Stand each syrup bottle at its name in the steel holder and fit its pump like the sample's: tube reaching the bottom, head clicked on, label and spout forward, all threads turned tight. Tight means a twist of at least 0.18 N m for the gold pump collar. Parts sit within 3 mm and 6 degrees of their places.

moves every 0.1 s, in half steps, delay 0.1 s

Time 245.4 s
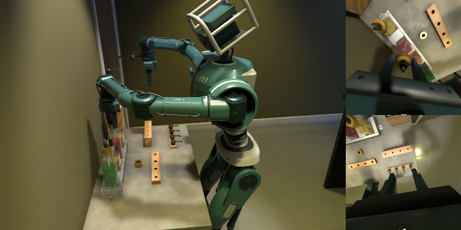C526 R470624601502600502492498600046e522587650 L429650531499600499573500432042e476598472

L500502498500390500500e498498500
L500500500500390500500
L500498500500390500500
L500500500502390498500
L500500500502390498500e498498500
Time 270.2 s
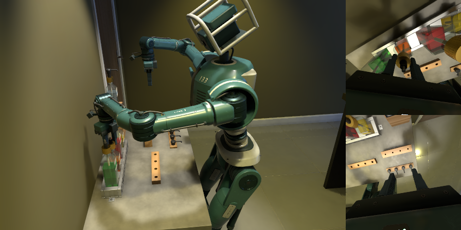C526 R471624601502600502492498600046e522587650 L430662506499600499567501575035e477605447

L500502500500608500500e500496500
L500502500500608500500
L500502500500608500500
L502502500500608500500e500494498
L500502500500608500500
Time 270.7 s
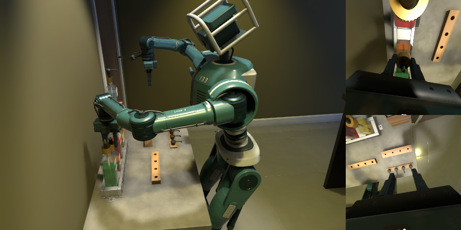C526 R471624601501600502492498600046e522587650 L431662506500600499598500481035e477605447

L500502500500608500500
L500500500500602500500
L500500500500564500500
Le502496498
hold
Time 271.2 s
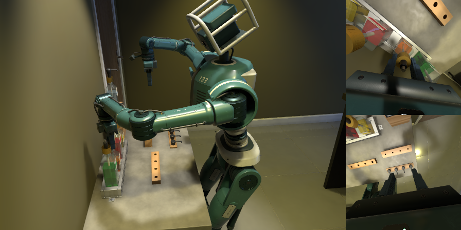C526 R470624601502600502492498600046e522586650 L431662506500600499546499411035e477604447

L500500500500500500500
L500500500500500500510
L500500500500500500507
hold
hold
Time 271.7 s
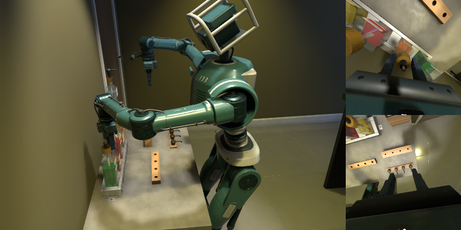C526 R470624601502600502492498600046e522586650 L431662506500600499546499411042e477604447

L500500500500492500500
L500500500500454500500
L500500500500414500500e502502498
L500500500500394500500
L500500500500390500500e500502500
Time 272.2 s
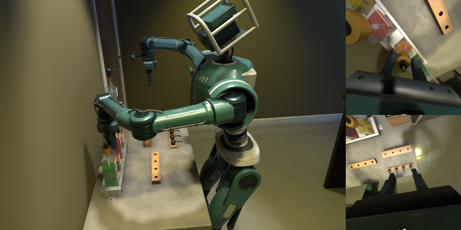C526 R471624601502600502492498600046e522586650 L431663506500600499573500431042e477604447

L500500500500390500500
L500500500500390500500e502502498
L500500500502390500500
L500500500500392500500e500502500
L500500500500392500500
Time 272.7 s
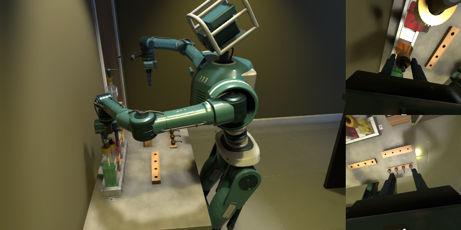C526 R471624601502600502492498600046e522587650 L431662506499600500596501529042e478605447

L498500500500390500500
L500500498500390498500e500498500
L500500500502390498500
L500500500500390500500
L500500500500390500500
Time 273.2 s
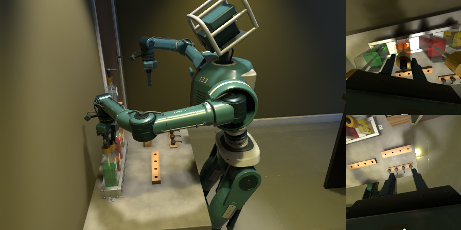C526 R470624601502600502492498600046e522587650 L430662506500600500523501597042e477605447

L500500500500392500500
L500502500500392500500e500500500
L500500500500390500500
L500498502500390500500
L500500502500390500500
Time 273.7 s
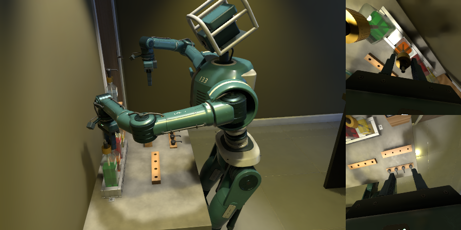C526 R470624601502600502492498600046e522587650 L430662506499600499428500569042e478607447

L500500500500390500500
L500500498502390500500e501500496
L500502498500398500500
L500500500500438500500
L500500502500478500500
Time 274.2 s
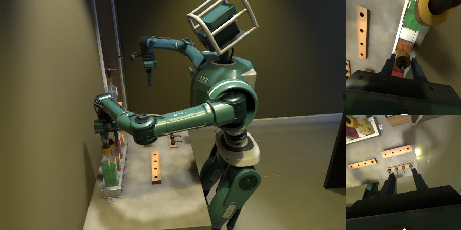C526 R470624601501600502492498600046e522587650 L430662506499600499403499474042e478608447

hold
hold
L500500500500502500460
L500500500500502500460
L500500500500500500460
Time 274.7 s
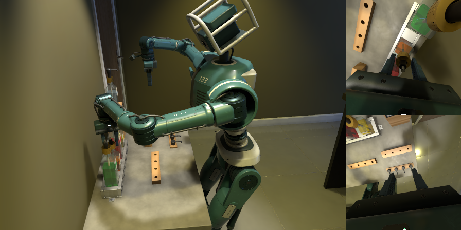C526 R471624601502600502492498600046e522587650 L431662506499600499406499465042e478609447

L500500500500500500465
hold
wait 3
L500500500500546500500
L500500500500592500500
L500500500500608500500
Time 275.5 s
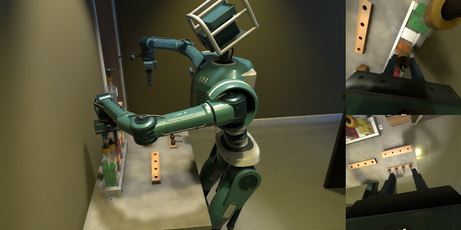C526 R470624601502600502492498600046e522587650 L431662506500600499402499479034e478609447

L500500500500610500500e500490498
L500500500500610500500
L500500500500610500500
L500500500500610502500
L500500500500610502500e499488496
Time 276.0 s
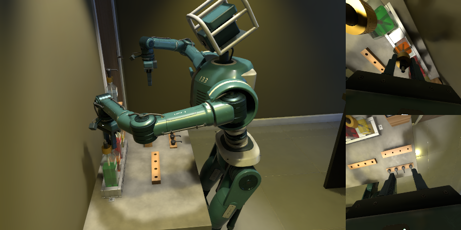C526 R470624601502600502492498600046e522587650 L431663506500600499440500580034e478607447

L500500500500610500500
L500502500500608500500
L500500500500610500500
L500500500500610500500
L500500500500610500500e500494500
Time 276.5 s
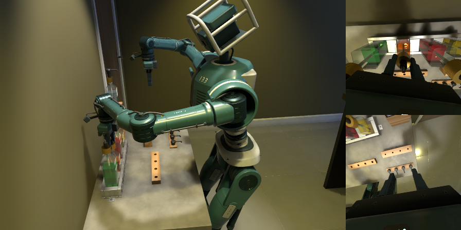C526 R470624601502600502492498600046e522587650 L431663506500600499539501592034e478606447

L500500500500610500500
L500500500500610500500
L500500500500610500500e500492498
L500500500500610500500
L500500500500608500500
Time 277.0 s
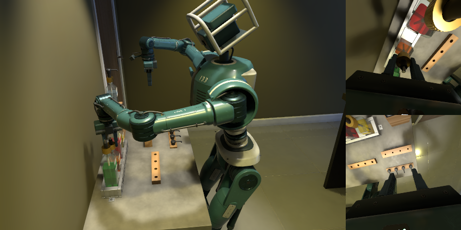C526 R471624601502600502492498600046e522587650 L430663506499600499597501522034e477605447

L500500500500608500500
L500500502500610500500e500492500
L500500502500610500500
L500500502500602500500
L500500500500564500500
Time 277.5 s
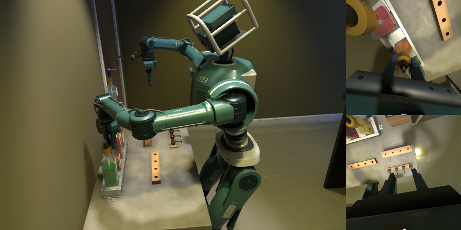C526 R470624601501600502492498600046e522587650 L430663506499600499562500421034e477604447

hold
hold
L500500500500500500500
L500500500500500500510
L500500500500500500508
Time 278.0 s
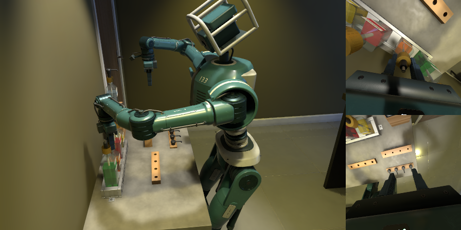C526 R470624601502600502492498600046e522587650 L430663506499600499546500411034e477604447

hold
hold
L500500500500492500500
L500500500500454500500
L502500500500416500500e500500500
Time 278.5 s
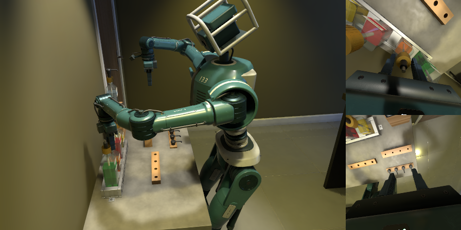C526 R470624601502600502492498600046e522587650 L430663506499600499552500415042e477604447

L500500500500398500500
L500502500502392500500
L500502500502392500500e500500498
L500500500500394500500
L500498500500394498500
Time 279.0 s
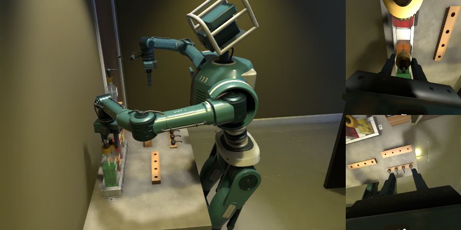C526 R471624601502600502492498600046e522587650 L430663506499600500600501495042e478605447

L500500500500392498500
L500500500500392500500e500500500
L500500500500394500500
L500498500500394500500
L500500500500392500500
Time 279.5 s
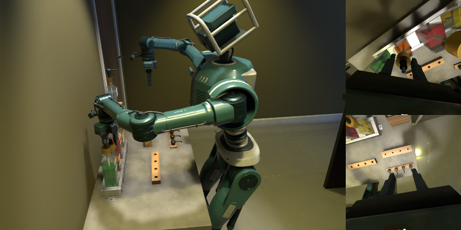C526 R470624601501600502492498600046e522587650 L431663506499600499556501583042e478605447

L500500500500392500500e500502500
L500502500502394500500
L500500500502394500500
L500500500500394498500e500502502
L500500500500392498500
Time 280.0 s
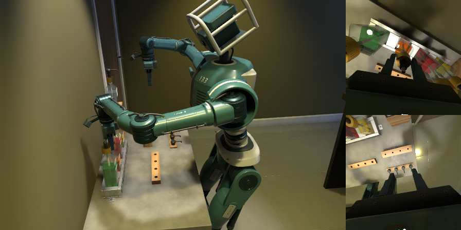C526 R471624601502600502492498600046e522587650 L431663506499600500459500591042e478607447

L500500502500392500500
L500500500500394500500
L500500500500402500500e500502500
L500500500500438500500
L500500500500478500500
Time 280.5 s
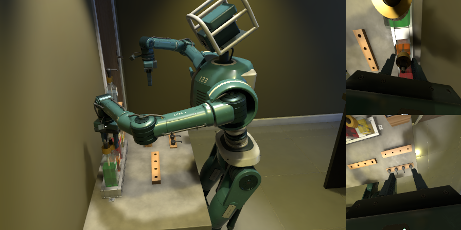C526 R470624601502600502492498600046e522587650 L431663506500600499402500520042e478608447

hold
hold
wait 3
L502500500
hold
hold
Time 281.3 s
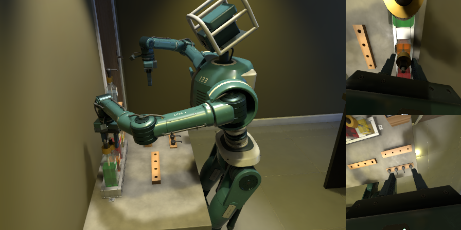C526 R470624601502600502492498600046e522587650 L431663506500600499401500516042e478608447

hold
L500500500500500500460
L500500500500500500460
L500500500500500500462
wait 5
L500500500500544500500
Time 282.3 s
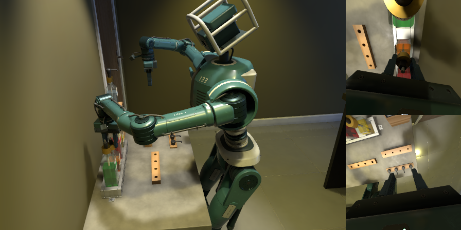C526 R470624601502600502492498600046e522587650 L431663506500600499401500516034e478608447

L500500500500588500500
L500500500500602500500
L500500500500604502500e499488496
L500500500500606502500
L500500500500604500500
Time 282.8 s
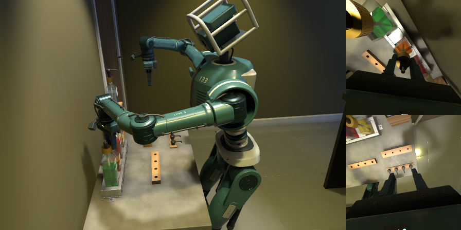C526 R470624601502600502492498600046e522587650 L431663506500600499436500577034e478607447

L500500502500604500500
L500500502500604502500
L500500502502604502500e499490496
L500500500502606500500
L500500502502606500500
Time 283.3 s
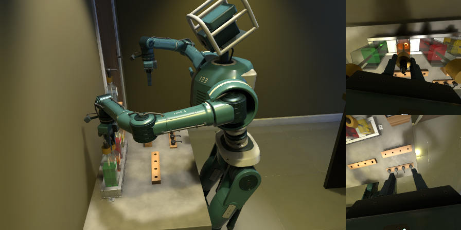C526 R471624601502600502492498600046e522587650 L431663506499600499530501595034e478606447

L500500502502604500500
L500500502502604500500e500498500
L500500502502604500500
L502500502502604500500
L502500502502602500500e500496498
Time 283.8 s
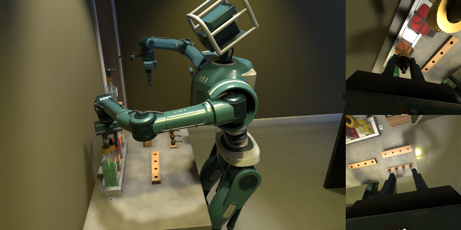C526 R470624601501600502492498600046e522587650 L431663506499600499596501526034e478605447

L502500502502592500500
L502500502502578500500
L502500502500562498500
L500500502500548498500
L502500502502528498500
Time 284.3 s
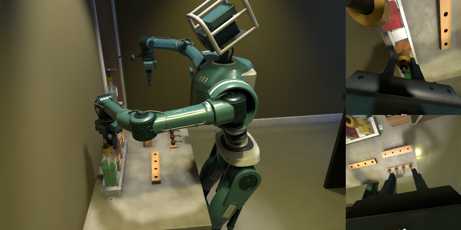C526 R470624601502600502492498600046e522587650 L431664506499600499586500449034e477605447

L502500502
hold
hold
L502500502500502500512
hold
